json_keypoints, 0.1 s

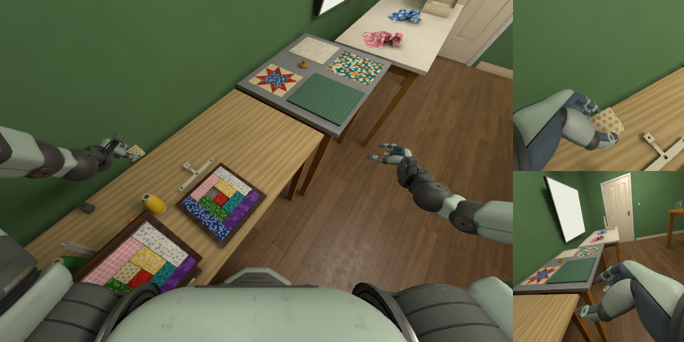R 500 -377 257, 68 57 -46, 64 -76 0, 33, tips 13 7 105, 13 70 106, 5 36 62, -8 34 55. L 498 389 254, 41 -36 -84, -64 -77 1, 26, tips 12 -11 105, 12 -63 105, 6 -37 53, -8 -36 47. Base. Head 0 58. Camera 121 1 749, 53 0 -85, 0 -100 0
{"right": {"points": [418.4, -445.8, 311.9, 482.8, -356.9, 256.6, 517.0, -397.5, 256.7], "thumb": [12.6, 7.5, 104.8], "index": [12.9, 70.2, 105.7], "middle": [5.2, 36.3, 62.0], "ring": [-8.2, 33.9, 55.0]}, "left": {"points": [448.5, 431.9, 354.9, 483.3, 371.5, 254.5, 513.1, 406.9, 254.1], "thumb": [12.5, -11.3, 104.6], "index": [12.2, -62.9, 105.4], "middle": [5.6, -37.4, 53.1], "ring": [-8.5, -36.1, 46.8]}, "base": [0.0, 0.0, 0.000], "head": [0.001, 1.014]}

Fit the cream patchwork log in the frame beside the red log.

{"right": {"points": [419.5, -447.0, 310.8, 483.9, -358.1, 255.4, 518.1, -398.8, 255.5], "thumb": [13.4, 6.7, 104.7], "index": [13.0, 69.7, 105.7], "middle": [5.2, 36.3, 62.1], "ring": [-8.2, 33.9, 55.1]}, "left": {"points": [450.0, 430.7, 354.8, 489.5, 376.2, 254.3, 509.6, 400.0, 254.0], "thumb": [13.5, -26.3, 102.6], "index": [14.0, -48.0, 102.5], "middle": [5.7, -37.5, 53.0], "ring": [-8.5, -36.1, 46.7]}, "base": [-0.1, 0.1, 0.000], "head": [0.000, 1.012]}
